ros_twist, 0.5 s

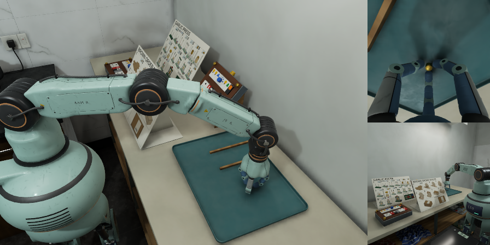R -265 -649 20, 0 -1 -100, -96 -29 0, 21, tips 0 -19 146, 16 9 147, -16 9 147. Base. Camera -743 -241 792, 73 -24 -64, -32 -95 0

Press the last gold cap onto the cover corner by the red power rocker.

twist: {linear: {x: 0.000, y: 0.000, z: 0.000}, angular: {x: 0.00, y: 0.00, z: 0.00}}
gripper: {position: 0.000}
thumb: {thumb_x: 0.000, thumb_y: 0.011, thumb_z: 0.000}
index: {index_x: -0.009, index_y: -0.006, index_z: 0.000}
middle: {middle_x: 0.013, middle_y: -0.007, middle_z: -0.001}
cmd_vel: {linear: {x: 0.000, y: 0.000}, angular: {z: 0.000}}
